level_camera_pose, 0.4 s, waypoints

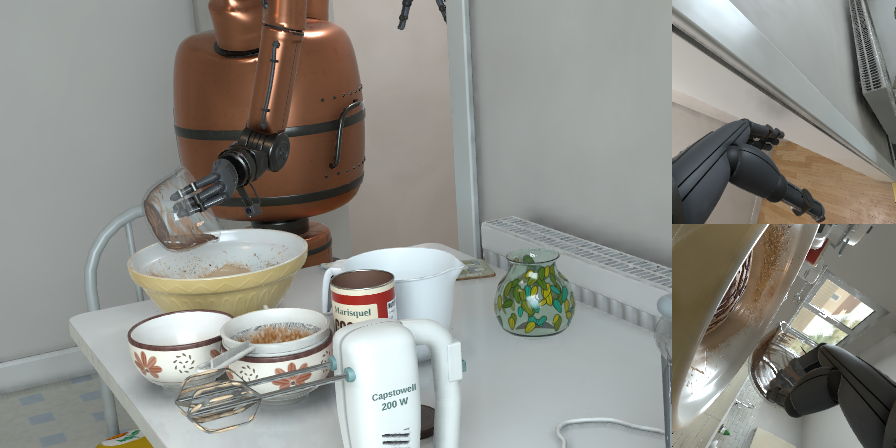R -267 384 1668, -86 32 -39, 36 -15 -92, 0, tips 13 30 104, 17 41 104, 4 42 104, -11 45 103. L 162 174 2204, 0 100 0, -94 0 34, 81, tips 13 10 103, 18 -89 104, 3 -89 105, -11 -90 102. Camera 1298, -2 25 97, 100 8 0
R433596667414532461536485408000t500500500i500500500m500500500r500500500 L540544801500600500406500534081t500500500i500500500m500500500r500500500

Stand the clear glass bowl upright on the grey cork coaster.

R435595667411523461537489408000t502530484i499482489m500491494r502491496
